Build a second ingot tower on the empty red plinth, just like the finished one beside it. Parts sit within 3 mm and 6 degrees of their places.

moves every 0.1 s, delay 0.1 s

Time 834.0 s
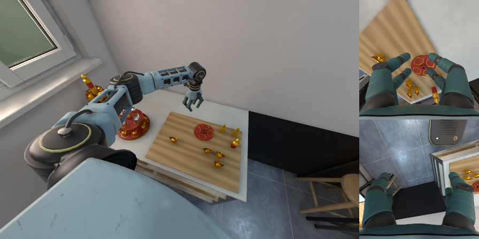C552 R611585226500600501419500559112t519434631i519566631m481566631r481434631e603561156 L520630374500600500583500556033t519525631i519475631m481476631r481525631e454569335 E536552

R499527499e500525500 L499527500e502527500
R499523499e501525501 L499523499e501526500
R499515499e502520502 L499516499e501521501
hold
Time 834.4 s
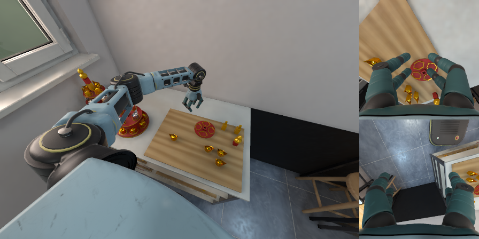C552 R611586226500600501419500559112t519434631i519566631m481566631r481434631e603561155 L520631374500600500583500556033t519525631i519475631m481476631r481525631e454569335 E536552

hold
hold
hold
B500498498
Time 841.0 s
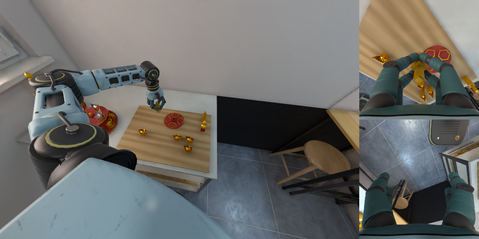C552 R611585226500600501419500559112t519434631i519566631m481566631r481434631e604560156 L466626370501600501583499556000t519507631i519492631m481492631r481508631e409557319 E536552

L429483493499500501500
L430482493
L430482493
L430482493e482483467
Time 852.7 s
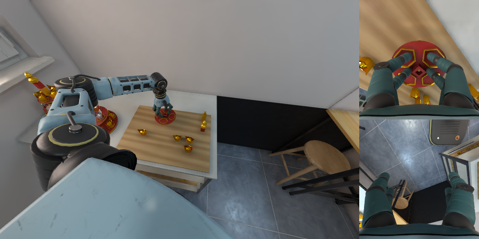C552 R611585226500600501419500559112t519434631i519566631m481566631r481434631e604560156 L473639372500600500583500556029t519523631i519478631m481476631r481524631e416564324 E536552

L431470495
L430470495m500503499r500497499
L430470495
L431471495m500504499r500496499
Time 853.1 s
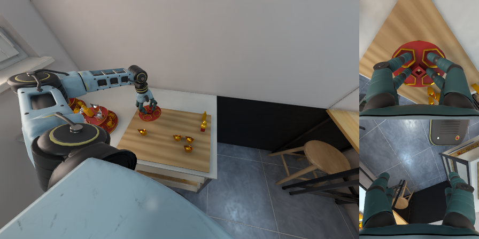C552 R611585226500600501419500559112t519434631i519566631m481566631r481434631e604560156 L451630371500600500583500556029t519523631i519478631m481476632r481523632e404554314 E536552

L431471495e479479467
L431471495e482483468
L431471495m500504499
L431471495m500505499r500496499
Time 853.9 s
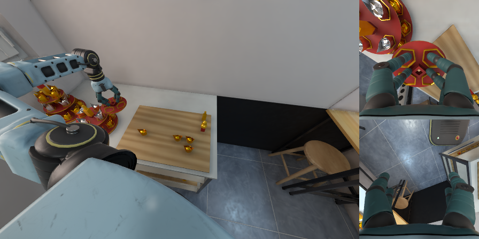C552 R611584226500600501419500559112t519434631i519566631m481566631r481434631e604560156 L406611368501600500583499556029t519523631i519478631m481477631r481523631e393542294 E536552

L430478495
L431487495
L435496495r500495498e500507504
L446506495m500506499
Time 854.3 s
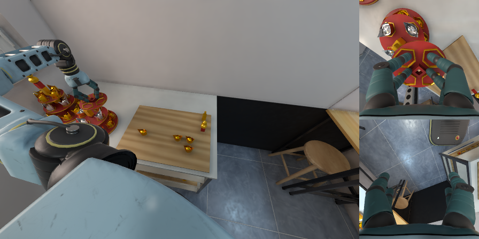C552 R611584226500600501419500559112t519434631i519566631m481566631r481434631e604560156 L384603367501600500583499556029t519523631i519478631m481477631r481523631e392540292 E536552

L462513497
L477515498
L489513499
Lm500506498
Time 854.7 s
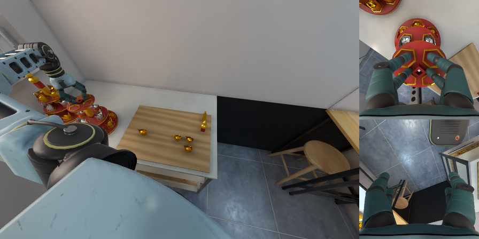C552 R611585226500600501419500559112t519434631i519566631m481566631r481434631e604560156 L369607366501600500583499556029t519523631i519478631m481477631r481523631e393543294 E536552

L500504499
hold
Lr500494499
L500499499
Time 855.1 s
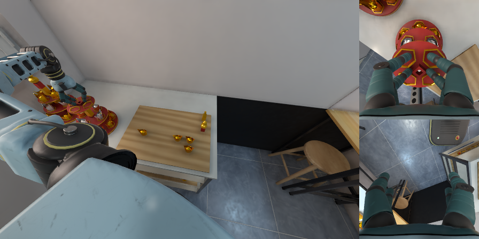C552 R611585226500600501419500559112t519434631i519566631m481566631r481434631e604560156 L368609366500600500583500556029t519523631i519478631m481477631r481524631e392544294 E536552

hold
hold
L500501500r500493499
L499504500
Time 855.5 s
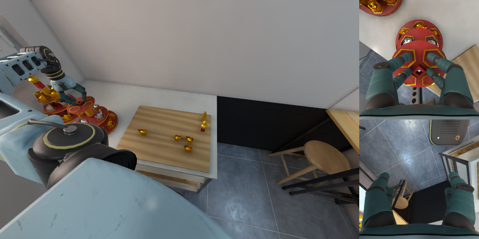C552 R611585226500600501419500559112t519434631i519566631m481566631r481434631e604560156 L368609366500600500583500556029t519523631i519478631m481477631r481523631e393543294 E536552

L499506500
L499506499
L500506499r500493498
L500505499
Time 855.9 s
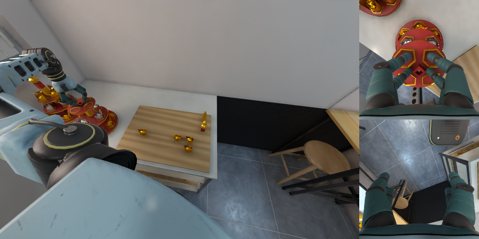C552 R611585226500600501419500559112t519434631i519566631m481566631r481434631e604560156 L368611366500600500583500556029t519523631i519478631m481477631r481523631e393544295 E536552

L500506499
L500506499
L500506499
L500506499
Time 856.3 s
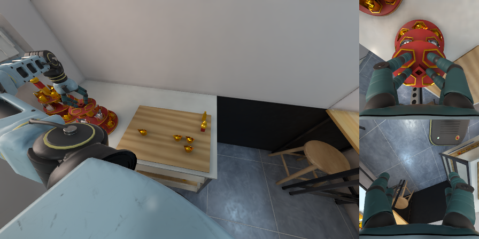C552 R611585226500600501419500559112t519434631i519566631m481566631r481434631e604560156 L368613366500600500583500556029t519523631i519478631m481477631r481523631e393544295 E536552

L500506499m500507498r500493498
L501506499
L501506499
L501506499
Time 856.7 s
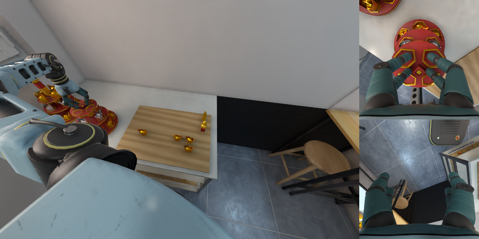C552 R611585226500600501419500559112t519434631i519566631m481566631r481434631e604560156 L368615366500600500583500556029t519523631i519478631m481477631r481523631e393545296 E536552

L500506499
L500506499
L500505499
L500505499
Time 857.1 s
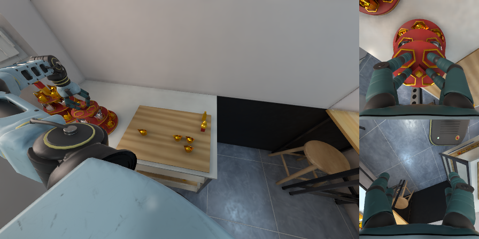C552 R611585226500600501419500559112t519434631i519566631m481566631r481434631e604560156 L368618366500600500583500556029t519523631i519478631m481477631r481523631e393545296 E536552

hold
L500502499m500508499
hold
hold
Lt500506500i500494501m500501499r500499499
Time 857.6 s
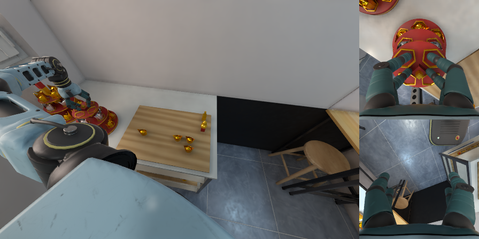C552 R611585226500600501419500559112t519434631i519566631m481566631r481434631e604560156 L368619366500600500583500556029t519523631i519478631m481477631r481523631e393546297 E536552

Lt500507500i500492501m500498499r500502499
Li500493500m500497499r500503499
Lm500496499r500503499
Lm500496500r500504500
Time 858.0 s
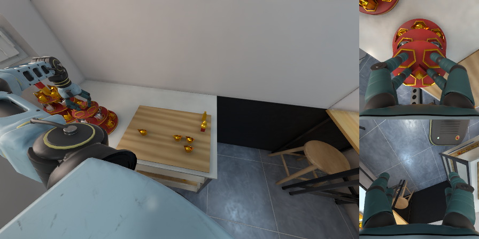C552 R611585226500600501419500559112t519434631i519566631m481566631r481434631e604560156 L368619366500600500583500556042t519529631i519471631m481475631r481525630e393546297 E536552

Lm500496501r500504501
Lm500497501
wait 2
L500499499m500499500r500501500
L500495499
L500490499
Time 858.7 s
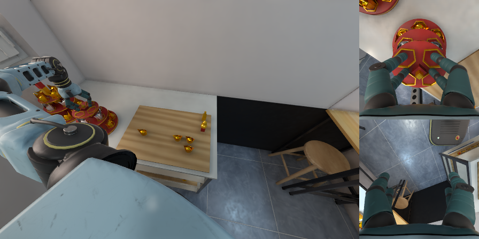C552 R611585226500600501419500559112t519434631i519566631m481566631r481434631e604560156 L368619366500600500583500556043t519530631i519470631m481471631r481529631e393546297 E536552

L501479499500499500500
L505469498500498500500
L518466494500494500500
L532469489500490500500
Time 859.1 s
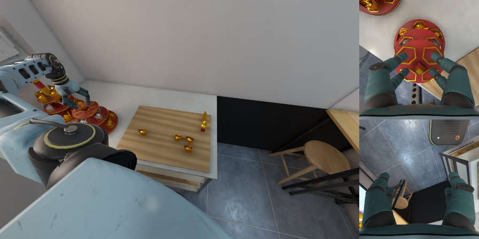C552 R611585226500600500419500559112t519434631i519566631m481566631r481434631e604560156 L368614366500600500582500557044t519530631i519470631m481470631r481530631e393544295 E536552

L548479484500485500500e493486473
L559491481500483500500e494488473
L565505480500481499500
L567516480500481499500
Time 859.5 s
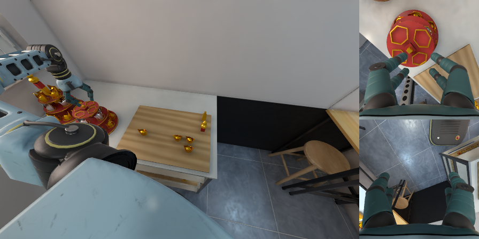C552 R611585226500600500419500559112t519434631i519566631m481566631r481434631e604560156 L381606363499600500574500567044t519530631i519470631m481470631r481530631e391539287 E536552

L566524480500480499500
L566528480500481498500
L565530480499480498500e501500504
L565531480499481498500e501503508
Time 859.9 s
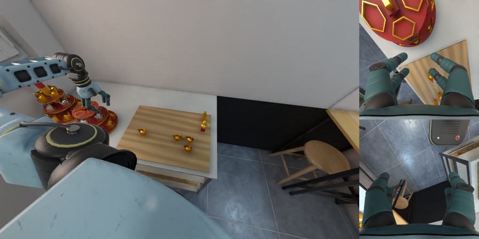C552 R611585226500600500419500559112t519434631i519566631m481566631r481434631e604560156 L402612357498600501558500582044t519530631i519470631m481470631r481530631e390536283 E536552

L564532480500481499500e502506514
L564531480500481499500
L563532480500481499500
L562532481500481499500
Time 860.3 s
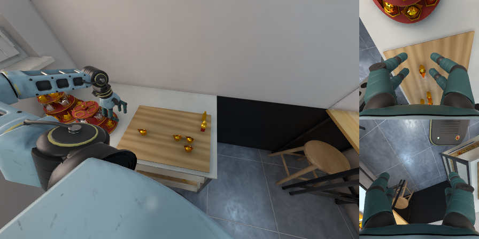C552 R611585226500600501419500559112t519434631i519566631m481566631r481434631e604560156 L422622350499600501539500592044t519530631i519470631m481470631r481530631e391538287 E536552

L556532483500482498500
L548531485500484498500
L534529489500488499500
L520526492500492499500
